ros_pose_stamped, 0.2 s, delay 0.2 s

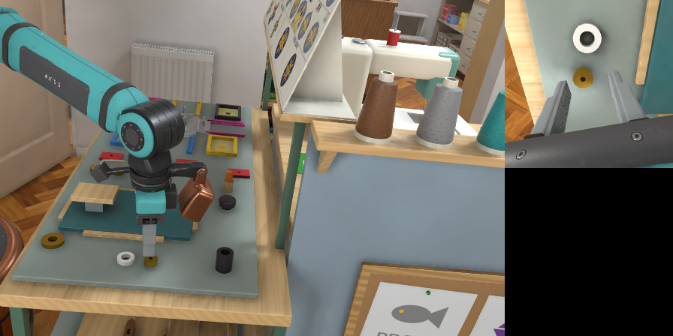R 663 -565 61, 0 1 -100, -2 100 1, 43. Camera 641 -1324 620, 22 86 -46, 97 -19 11
pose: {position: {x: 0.6631, y: -0.5655, z: 0.0610}, orientation: {x: 0.010, y: -1.000, z: -0.003, w: 0.002}}
gripper: {position: 0.0433}

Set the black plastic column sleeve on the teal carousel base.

pose: {position: {x: 0.6680, y: -0.5736, z: 0.0543}, orientation: {x: 0.014, y: -1.000, z: 0.000, w: 0.001}}
